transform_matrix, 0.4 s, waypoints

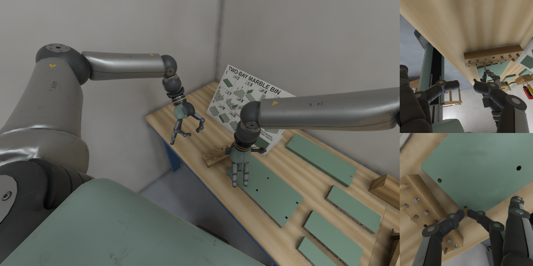R 462 26 52, 0 -1 -100, -86 -50 1, 3, tips 0 -12 144, 23 87 141, 0 8 146, -23 87 141. L 488 236 127, -31 -57 -76, 72 -66 21, 24, tips 0 22 129, 23 -102 129, 0 -20 131, -23 -103 129. Base. Camera 125 35 637, 57 27 -77, 43 -90 0
right matrix: 0.505 -0.863 -0.003 0.462 -0.863 -0.505 -0.006 0.026 0.004 0.005 -1.000 0.052; gripper: 0.003; thumb: 0.000 -0.012 0.144; index: 0.023 0.087 0.141; middle: 0.000 0.008 0.146; ring: -0.023 0.087 0.141
left matrix: 0.624 0.719 -0.307 0.488 0.485 -0.664 -0.569 0.236 -0.613 0.206 -0.763 0.127; gripper: 0.024; thumb: 0.000 0.022 0.129; index: 0.023 -0.102 0.129; middle: 0.000 -0.020 0.131; ring: -0.023 -0.103 0.129
base: 0.000 0.000 0.000

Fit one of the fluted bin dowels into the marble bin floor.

right matrix: 0.505 -0.863 -0.003 0.462 -0.863 -0.505 -0.007 0.026 0.005 0.006 -1.000 0.047; gripper: 0.000; thumb: 0.000 -0.006 0.142; index: 0.023 0.088 0.141; middle: 0.000 -0.002 0.142; ring: -0.023 0.088 0.141
left matrix: 0.624 0.719 -0.307 0.487 0.486 -0.664 -0.568 0.236 -0.612 0.205 -0.764 0.127; ring: -0.023 -0.103 0.128
